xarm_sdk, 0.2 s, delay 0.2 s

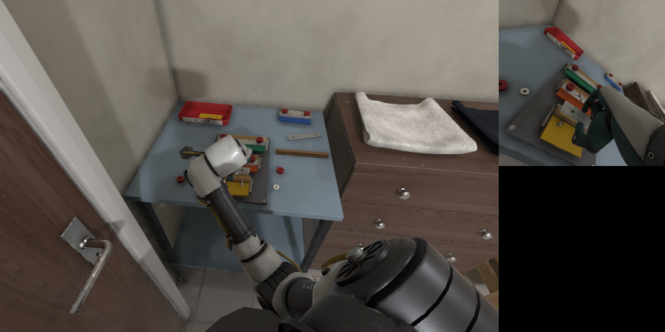R 479 -338 80, 7 -8 -99, 69 -72 10, 12, tips 17 28 107, 18 64 108, 6 45 62, -10 43 56, -22 41 51. Base. Head -39 44. Camera 69 -55 611, 53 -45 -71, -63 -77 2
arm.set_servo_cartesian([478.8, -338.0, 79.9, 174.0, 0.1, 44.0])
arm.set_gripper_position(108)
arm.move_thumb(17.4, 27.5, 107.2)
arm.move_index(17.7, 64.1, 108.4)
arm.move_middle(6.2, 45.4, 62.5)
arm.move_ring(-10.0, 43.1, 55.9)
arm.move_little(-21.7, 41.3, 51.2)
base.move(0.0, 0.0, 0.0)
head.move(-39.4, 44.2)

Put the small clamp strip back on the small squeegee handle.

arm.set_servo_cartesian([477.0, -335.6, 74.5, 174.1, -0.1, 43.9])
arm.set_gripper_position(0)
arm.move_thumb(17.5, 36.0, 103.3)
arm.move_index(19.1, 54.0, 103.8)
arm.move_middle(6.3, 45.0, 62.9)
arm.move_ring(-10.2, 43.4, 55.6)
arm.move_little(-21.3, 41.1, 51.7)
base.move(0.0, 0.1, 0.0)
head.move(-39.3, 44.2)
